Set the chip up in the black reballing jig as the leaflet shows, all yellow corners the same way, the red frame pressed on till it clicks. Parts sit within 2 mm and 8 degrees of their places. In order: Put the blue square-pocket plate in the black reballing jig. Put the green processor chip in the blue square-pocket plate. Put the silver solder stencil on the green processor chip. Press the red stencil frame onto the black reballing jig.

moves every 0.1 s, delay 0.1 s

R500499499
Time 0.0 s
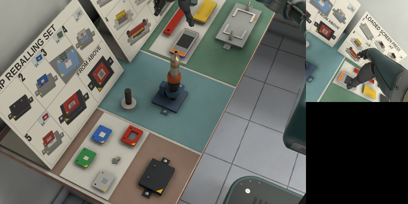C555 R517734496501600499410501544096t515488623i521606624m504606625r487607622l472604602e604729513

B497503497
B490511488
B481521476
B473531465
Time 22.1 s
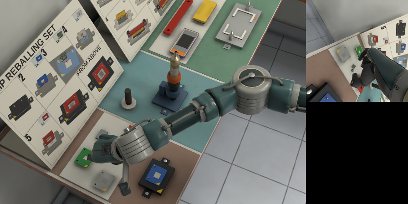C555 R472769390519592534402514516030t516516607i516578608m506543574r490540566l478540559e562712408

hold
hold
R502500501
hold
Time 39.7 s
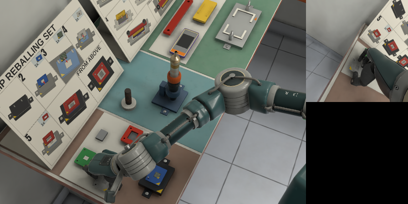C555 R465779378500600500411500547023t516520606i517573607m506544568r490540561l479540555e554725417

R506481500t501504499i501496499e500487507
R516476501e505488514
R530479502e512493522
R541489504e518498527
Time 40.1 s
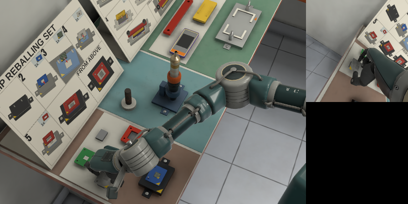C555 R468773378500600500412500547022t516521606i517573607m506543568r490541560l478540555e555721421

R548497505
R550500505
R549502504
R545504504
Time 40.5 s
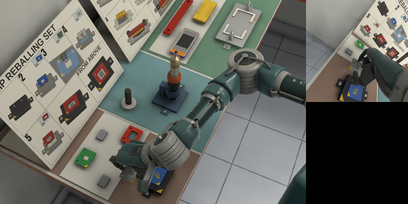C555 R487770380499600500412499547022t517521606i517573607m506543568r490541560l478540555e564722433

R535507503
R520512501e510504507
R508513499
hold
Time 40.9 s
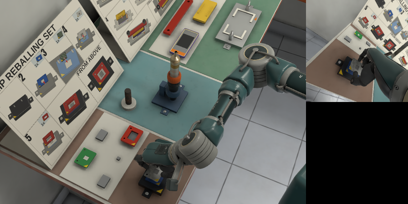C555 R502773381499600500412499547022t517521606i517573607m506543568r490541560l478540555e572725439

hold
hold
R500500499
R500501499501501500500
R500502499
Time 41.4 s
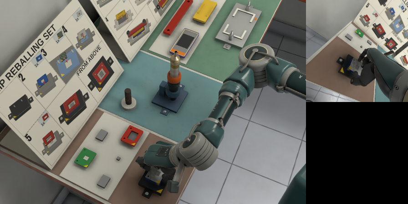C555 R503774381500600500412500547022t517521606i517573607m506543568r490541560l478540555e572725439

R500504499
R501504499
R501504499
R501504499
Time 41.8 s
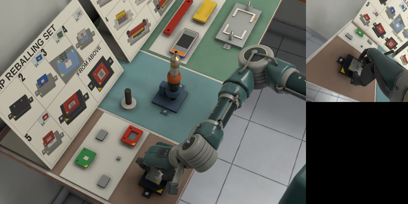C555 R503776382500600501412500547022t517521606i517573607m506543568r490541560l478540555e572726438

R500503499
R500502499
hold
hold
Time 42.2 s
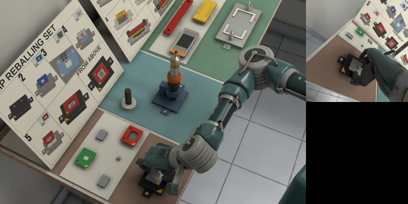C555 R503777381500600501412499547022t517521606i517573607m506543568r490541560l478540555e572726438

Rt500503500i500497500
Rt500501500i500499500
Rt500499500i500501500
Rt500498500
Rt499497500i500503500
Rt498497500
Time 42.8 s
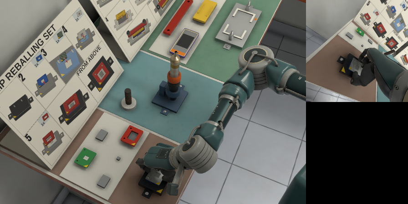C555 R503777382500600501412499547023t516520606i517573607m506543568r490541560l478540555e573727438

Rt498496501i499505501
Rt500496501i499503500m500500501r500500501l500500501
Ri499502500m500500504r500500502l500500502
Rt501499500m500500505
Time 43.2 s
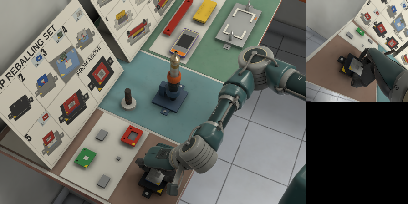C555 R503777382500600501412500547029t515516607i516578607m506543568r490541560l478540555e573727438

R500498499m500500504r500500502l500500502
R500489499m500500503r500500502
R499481502r500500502
R492480515r500500502l501500501
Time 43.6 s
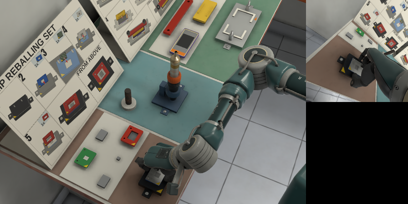C555 R503775382500600501412500547030t516515607i516578607m506543573r490541563l478540557e572726439

R482483530r500500502
R476491540e511487513
R474496544500499500500l500499501e511488512
R474499545e510491510
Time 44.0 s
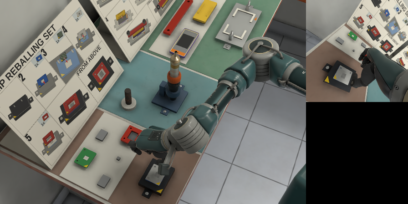C555 R496769393500600501412500547030t516515607i516578607m506543574r490541565l478540558e575721443

R476500543
R481503533
R488506521
R494506509
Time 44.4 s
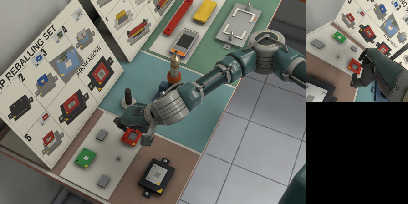C555 R486769411500600500411500546030t516515607i516578607m506543574r490541565l478539559e578718445

hold
hold
hold
hold
